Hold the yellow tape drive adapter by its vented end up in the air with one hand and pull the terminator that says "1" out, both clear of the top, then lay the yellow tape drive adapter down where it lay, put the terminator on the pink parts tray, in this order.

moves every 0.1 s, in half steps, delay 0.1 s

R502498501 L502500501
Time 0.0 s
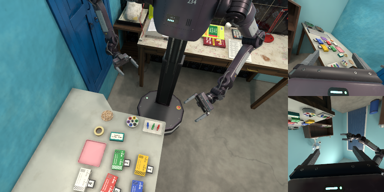C557 R484700427566513426574503567110e432611494 L571700353418507443446457573110e659641442

hold
Re495502488
hold
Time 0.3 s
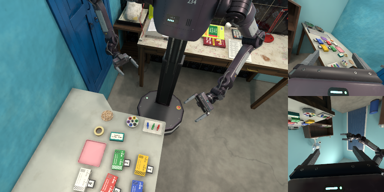C557 R484700427566513426574503567110e432611494 L571700353418507443446457573110e659641442

Re494504483
hold
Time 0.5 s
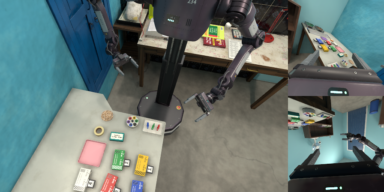C557 R484699427566513426574503567110e431611492 L571700353418507443446457573110e659641442

Re494504483
hold
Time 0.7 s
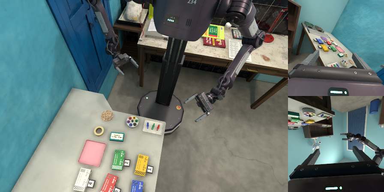C557 R484699427566513426574503567110e431611490 L571700353418507443446457573110e659641442

Re495506481
R503500504
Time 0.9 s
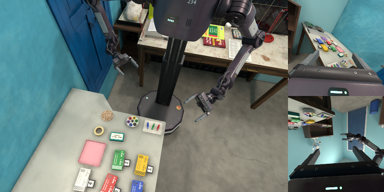C557 R484700427566513426574503567110e430612489 L571700353418507443446457572110e659641442

Re495504484
Re495506481
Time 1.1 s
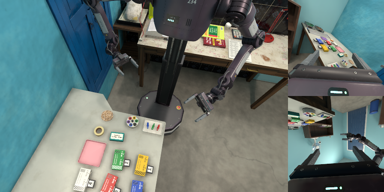C557 R484699427566513426574503567110e429612487 L571700353418507443446457573110e659641442

Re496508479
hold
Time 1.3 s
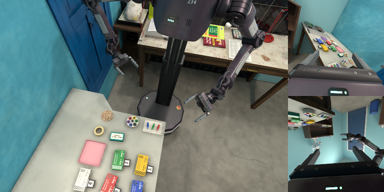C557 R484700427566513426574503567110e429613485 L571700353418507443446457573110e659641442

R502500501500500500460e496504482 L501498503500500500476
R498494492503506495460e496508482 L491492495502498497500
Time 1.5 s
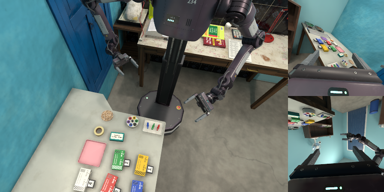C557 R484700427566513426574503567110e429613483 L571700353418507443446457573110e659641442

R490486474506514485460 L478482483505496491500
R485480457509522475500 L462472470508492486500
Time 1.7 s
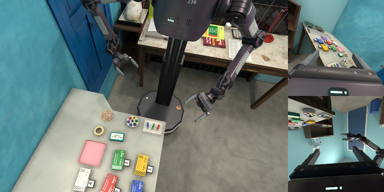C557 R483699426565512425575501566110e428614481 L570699353418508443445457572110e659641443

R479472443511530467500 L451464461511488481500
R475468433513536464463 L442458456514488478500
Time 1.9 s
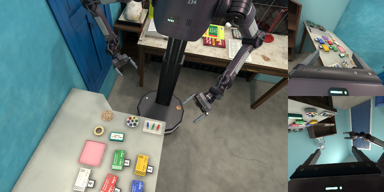C557 R482697422560510421580491559097e428615481 L566696349420514441441458569103e659642442

R472468432517538461500 L437456453514488478500
R472468432517536461500 L436456450514486476500
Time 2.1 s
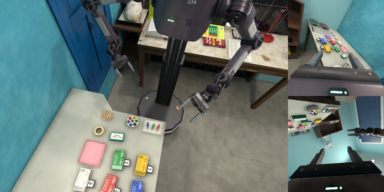C557 R479694414550506414585477548068e429616481 L560692344425524438435460564086e657644440

R472468432515536460500 L437456449514486476500
R471466433515538460500 L438456451515486477500e433552444
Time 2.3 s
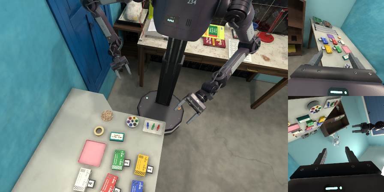C557 R476690406539506408586461534060e429615481 L552687338431533436428462558086e653648435

R473466434515538460500 L438458451516486475500e419552436
R474466435517538461500 L436458450515486474500e408546423
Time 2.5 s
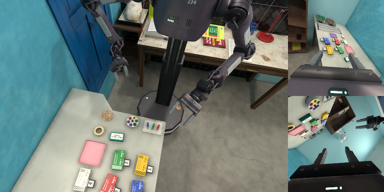C557 R472687399526507404582446518060e428615481 L545682333438543435422466552086e646654429

R473468437517538461500 L436460450514486476500e399536414
R473466437515538460500 L437460449515486477500
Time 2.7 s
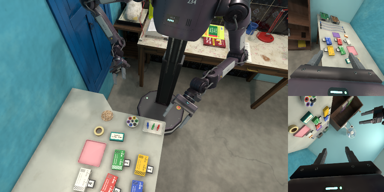C557 R469683391513510401574433503060e428613480 L538678327446552434416471546086e636659421

R475466438515538460500 L437462449515486477500
R476464441517536461500 L436464450515486477500
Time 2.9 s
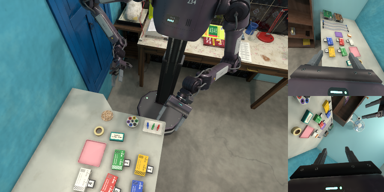C557 R466680384500515401563423489060e428613480 L530674321454561435412476540086e625662411

R478464444517536461500 L437468449515486477500
R478462444518538460500 L435476448514486476500
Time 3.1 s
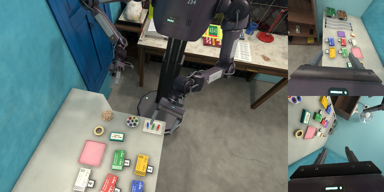C557 R463676377490522403548416476060e427612479 L523670315464568437408482534086e613661399

R481462444518538460500 L436486446514488476500
R484464450516534463500 L452500455512490482500
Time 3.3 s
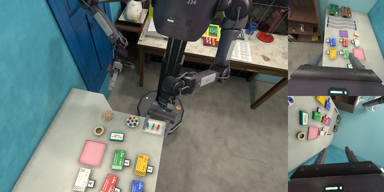C557 R460672370480531407530411464060e427611477 L515667309474575439405490528086e601656389

R488468459513528468500 L474516472509492489500
R492468466511526472500 L489524482505494491500
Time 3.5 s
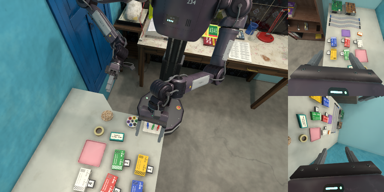C557 R458669364473540412511411456060e426610475 L509667303482579442403496524086e591650382

R494472474511522476500 L496516491503496495500
R496476479509518480500 L501506498501498498500
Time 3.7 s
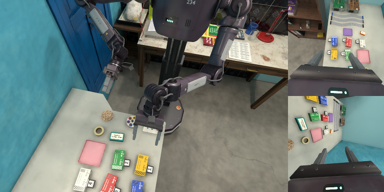C557 R457665360469547417497413452060e425609473 L507670301487581443402499521086e588648380

R496480482508516482500
R496482482507516483500e500510459
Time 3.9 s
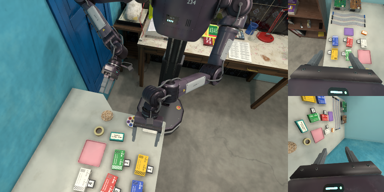C557 R456662357467552421487415449060e425608472 L507671300488582444402500520086e587647380

R496482482510516483500e503524446
R497480480511518481500e506536432
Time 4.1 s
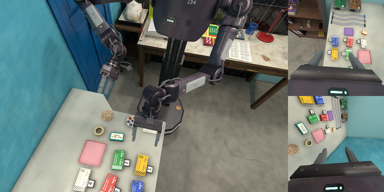C557 R455660355466556424478417449060e425608468 L507671300488582444402500520086e587647380

R496480482509520480500e513532424
R496476482509520480500e513518420
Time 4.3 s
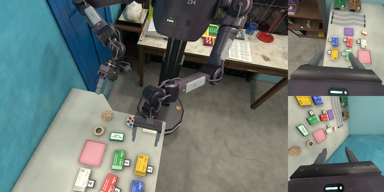C557 R454658352465561428469421448060e425612462 L507671300488582444402500520086e587647380

R500474484512518479500e514504418
R502472485512518479500e511488423
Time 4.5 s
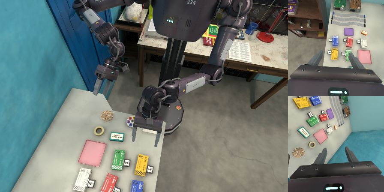C557 R453655350465565433459425448060e426614454 L507671300488582444402500521086e587647380

R503474486509518480500e508458433
R503472486509518480500e502428444
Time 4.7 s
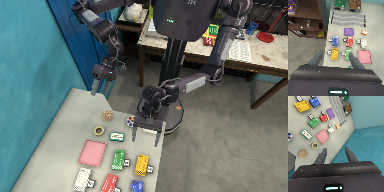C557 R453652348466570438450430448060e428612446 L507671300488582444402500521086e587647380

R502468488511520481500e498410451
R504462489510522478500e503402458
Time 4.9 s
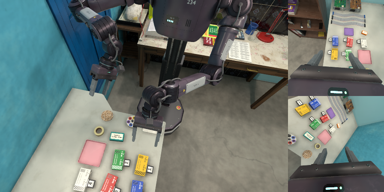C557 R453649346468575442441436450060e427605440 L507671300488582444402500521086e588647380

R504454489512524475500e513402461
R507448488512526470500e519408467
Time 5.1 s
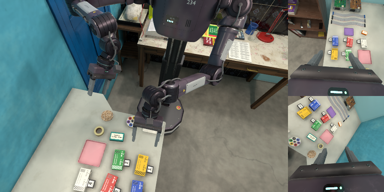C557 R453646344469580448432443453060e428594436 L507671300488582444402500521086e587647380

R511438492514532467500e525406473
R516428500516536463500e531404478
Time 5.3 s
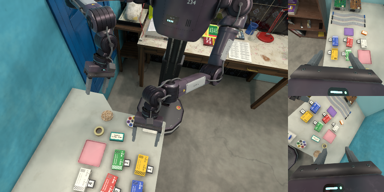C557 R454640343474585455422454458060e429583433 L507671300488582444402500521086e588647380

R522424510515536460500e534406489
R528424520515536460500e531420497
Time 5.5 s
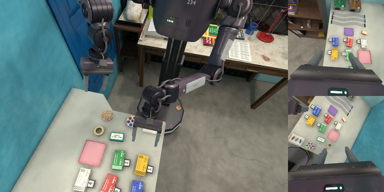C557 R455633342481591463411468467060e432573431 L507671300488582444402500521086e588647380

R528430527516534463500e529434502
R527440529515532465500e525446505
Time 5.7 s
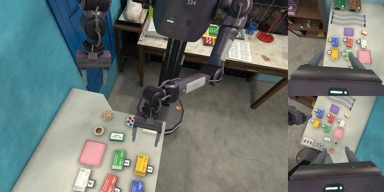C557 R457625344490595471404483479060e435564432 L507671300488582444402500521086e588647380

R525454525511526472500e518462505
R521470519509516480500e512478502
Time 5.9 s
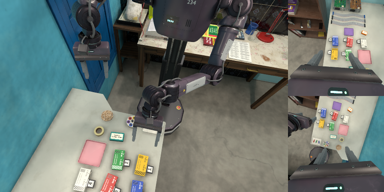C557 R460618347500597477400498491060e438557433 L507671300488582444402500521086e588647380

R512484511506508490500e509490496
Re506496494
